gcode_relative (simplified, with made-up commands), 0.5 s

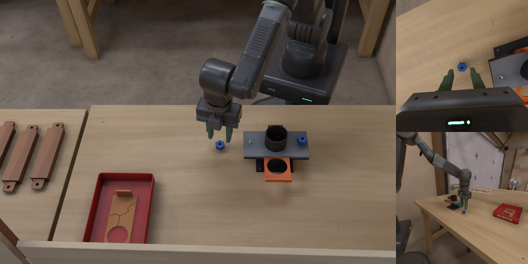R 559 -97 58, 0 0 -100, -14 99 0, 40. Base. Camera 1215 213 972, -55 -31 -78, -43 90 -6

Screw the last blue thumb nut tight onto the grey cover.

G91 G1 X0.0 Y0.4 Z-34.6 A-0.2 B-0.3 C0.0 S39.7
